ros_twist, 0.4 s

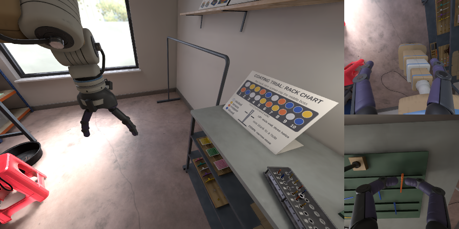R 39 -813 857, 0 0 -100, -98 -18 0, 13, tips 0 -15 130, 0 14 131. L 400 177 1058, 0 0 -100, 0 -100 0, 126, tips 0 75 146, 0 -74 147. Base. Head -2 36. Camera 112 -6 1334, 81 -2 -59, -3 -100 0

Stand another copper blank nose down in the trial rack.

right_twist: {linear: {x: -0.009, y: 0.000, z: -0.040}, angular: {x: 0.01, y: 0.00, z: -0.09}}
right_gripper: {position: 0.013}
right_thumb: {thumb_x: 0.000, thumb_y: 0.000, thumb_z: 0.000}
right_index: {index_x: 0.000, index_y: 0.000, index_z: 0.000}
left_twist: {linear: {x: 0.000, y: 0.000, z: 0.000}, angular: {x: 0.00, y: 0.00, z: 0.00}}
left_gripper: {position: 0.126}
left_thumb: {thumb_x: 0.000, thumb_y: 0.000, thumb_z: 0.000}
left_index: {index_x: 0.000, index_y: 0.000, index_z: 0.000}
cmd_vel: {linear: {x: 0.000, y: 0.000}, angular: {z: 0.000}}
head: {pan: 0.00, tilt: 0.00}
